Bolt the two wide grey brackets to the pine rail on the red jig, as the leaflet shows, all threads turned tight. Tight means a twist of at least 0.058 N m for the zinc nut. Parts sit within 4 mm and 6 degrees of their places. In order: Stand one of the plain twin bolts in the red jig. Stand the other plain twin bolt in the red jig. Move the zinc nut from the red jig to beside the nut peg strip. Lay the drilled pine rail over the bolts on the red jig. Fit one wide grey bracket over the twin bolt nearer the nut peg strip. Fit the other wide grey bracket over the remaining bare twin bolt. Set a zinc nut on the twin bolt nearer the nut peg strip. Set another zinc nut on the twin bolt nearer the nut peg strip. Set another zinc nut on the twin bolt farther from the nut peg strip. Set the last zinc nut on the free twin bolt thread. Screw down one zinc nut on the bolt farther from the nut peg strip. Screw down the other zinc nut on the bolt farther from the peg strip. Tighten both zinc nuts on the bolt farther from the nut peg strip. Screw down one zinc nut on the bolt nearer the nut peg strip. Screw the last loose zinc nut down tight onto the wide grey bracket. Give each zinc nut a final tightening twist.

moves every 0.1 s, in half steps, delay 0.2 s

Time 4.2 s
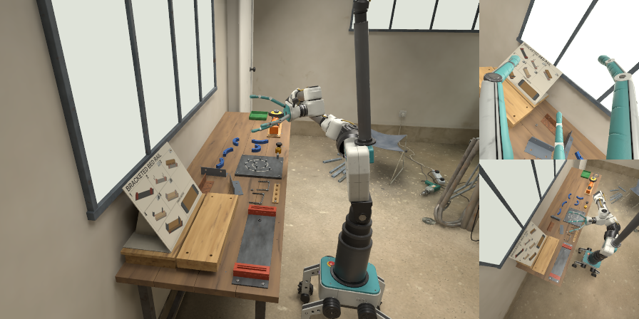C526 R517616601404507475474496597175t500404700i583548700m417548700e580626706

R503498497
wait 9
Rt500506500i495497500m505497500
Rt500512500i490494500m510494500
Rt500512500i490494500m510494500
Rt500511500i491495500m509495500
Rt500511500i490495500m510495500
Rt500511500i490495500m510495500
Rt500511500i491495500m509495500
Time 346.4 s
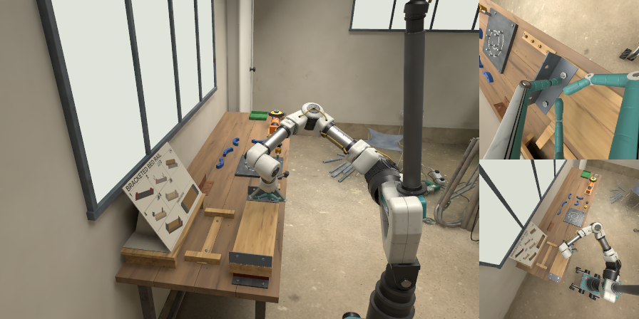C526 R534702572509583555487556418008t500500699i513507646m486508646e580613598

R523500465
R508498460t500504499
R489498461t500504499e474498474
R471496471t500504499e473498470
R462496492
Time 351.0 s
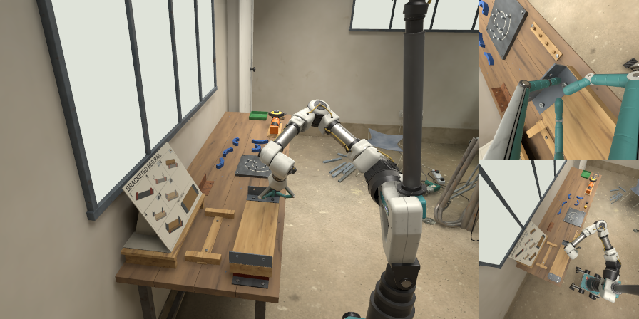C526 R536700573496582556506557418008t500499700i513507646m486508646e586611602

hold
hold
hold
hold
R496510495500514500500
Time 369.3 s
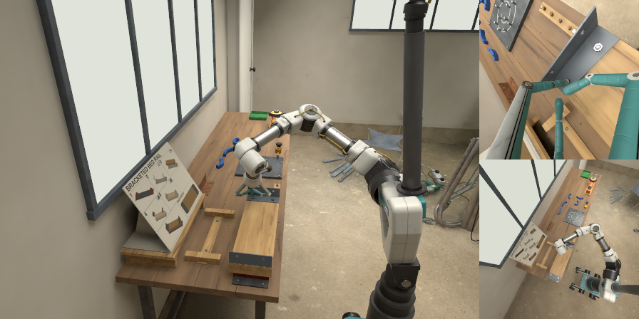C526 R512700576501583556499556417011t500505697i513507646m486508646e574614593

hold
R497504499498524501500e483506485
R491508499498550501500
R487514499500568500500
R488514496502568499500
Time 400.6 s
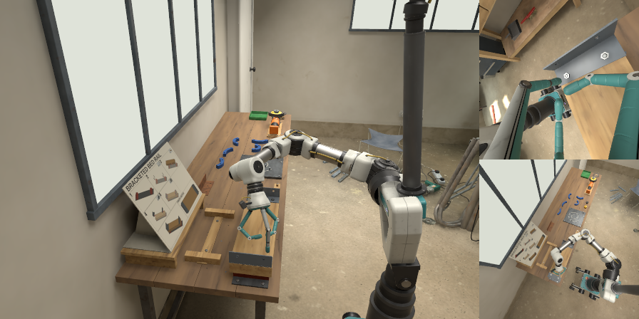C526 R524699477519583447473556578008t500500700i513507646m486508646e561643588

hold
hold
R500502500
R498504501
R493506499
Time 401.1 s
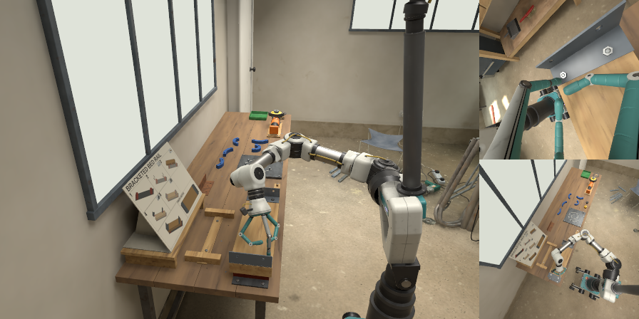C526 R524702477519583447473556578008t500500700i513507646m486508646e561644588

R484504493
R480502489
R480502487
R482502488
R482502488t500501500
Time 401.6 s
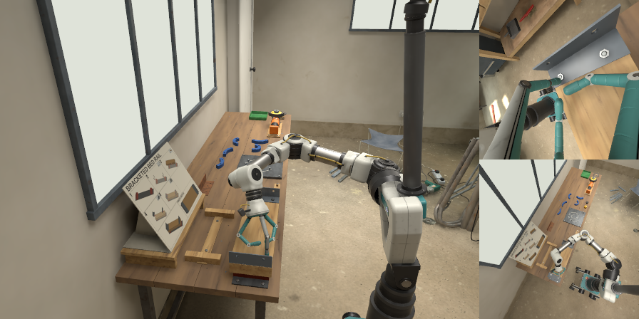C526 R522703476520583447472556578008t500500700i513507646m486508646e559645587

hold
hold
hold
R483502490
hold
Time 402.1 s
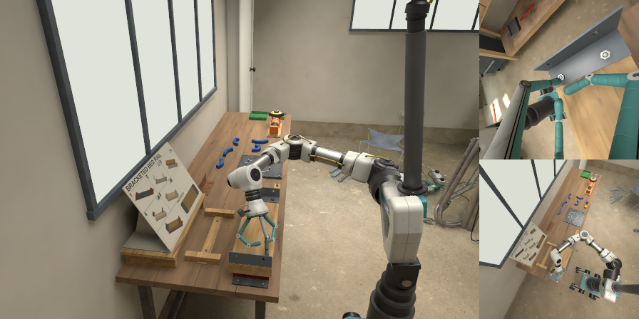C526 R522703476521582447472557578008t500501699i513507646m486508646e559645585

R484504487
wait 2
Rt500498501
R482504488
R484504487t500497501
hold
R484504487t500496502
hold
R485504484t500495503
R486504482
R488504481t500494503
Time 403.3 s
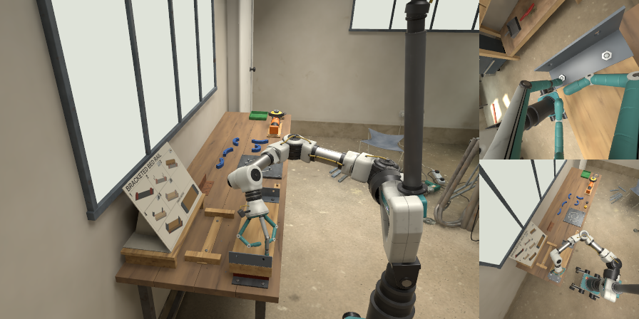C526 R522703475521583447472556578009t500502699i513507646m486508646e558645585

R490504480
R490502480t500491504
R489498478
R489490478t500489504
R491484482t500488504
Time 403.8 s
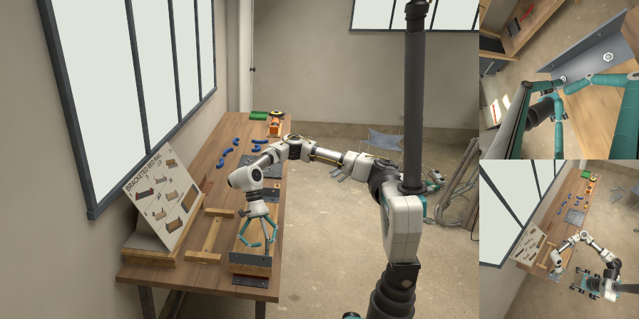C526 R523703474520583448473556578011t500505698i513507646m486508646e558644584

R510484503t500499500
R523484521t500505498e521492530
R520490522t500506498
R512496513t500505498
hold
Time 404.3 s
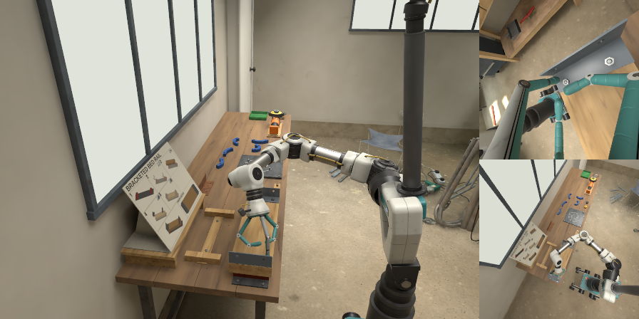C526 R523700474519583447472556578010t500497701i513507646m486508646e558643585

hold
hold
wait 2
R501468497
R501434497
R502396499
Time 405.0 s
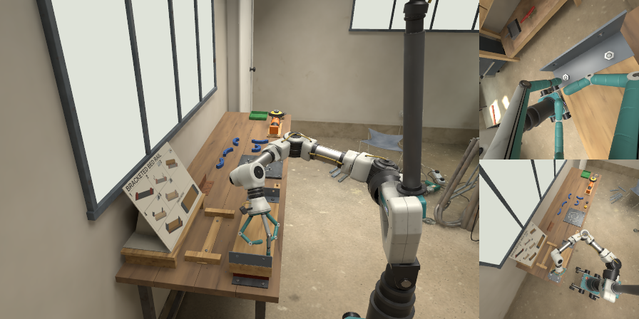C526 R524700475519583447473556578008t500500700i513507646m486508646e560642587

R507380506e511444500
R515380526
R525392546
R529416555
R526438550
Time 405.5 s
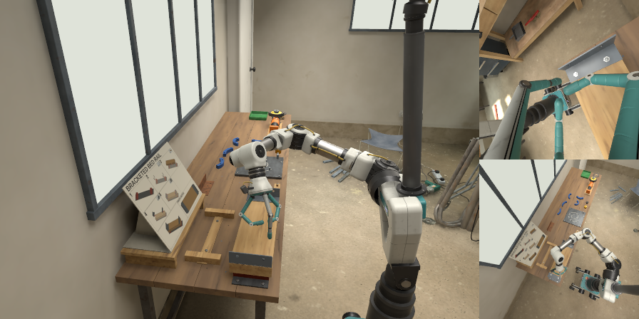C526 R525676479519583447472556578008t500500700i513507646m486508646e563631589

R517464532
hold
hold
hold
Rt500499501i500501501
